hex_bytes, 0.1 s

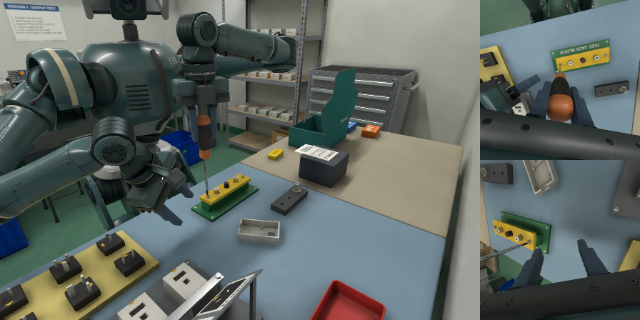R -129 331 459, 34 87 36, -25 45 -86, 56. L -84 201 550, -1 100 0, 91 1 42, 29. Base. Camera 413, 0 43 90, 100 1 0

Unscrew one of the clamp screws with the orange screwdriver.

8008008008008008007E38077FA8258077F6832FFF800800800
